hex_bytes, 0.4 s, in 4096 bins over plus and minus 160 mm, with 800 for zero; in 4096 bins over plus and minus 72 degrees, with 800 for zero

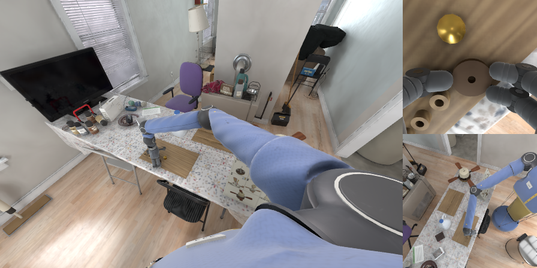R -343 941 599, 0 100 -1, 22 -1 -98, 39, tips 0 -31 159, 15 31 160, -15 30 160. Base. Head -23 46. Camera 1698, 0 72 69, 100 0 0

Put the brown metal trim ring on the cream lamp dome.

8077FA7E1800800800D9780081C7E68007EA7F78007DE7F7800800800800800
